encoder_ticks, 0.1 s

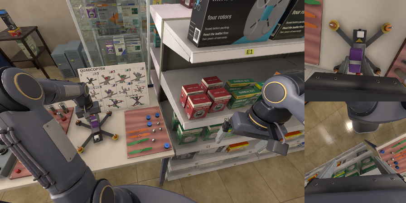R joints -18 -7 3 108 -18 87 23, 307 -204 305, 0 0 -100, 0 100 0, 110. L joints 20 21 -11 99 -17 51 14, 404 432 98, 0 0 -100, -56 83 -1, 33. Torso joints 541. Base. Camera 50 19 701, 68 16 -72, 23 -97 0
1842,1967,2082,3279,1840,3034,2314,110,2272,2288,1918,3178,1858,2627,2204,33,541,0,0,2048

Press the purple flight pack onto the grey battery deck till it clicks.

1842,1967,2082,3279,1840,3033,2314,110,2287,2293,1906,3190,1858,2601,2210,0,541,0,0,2048
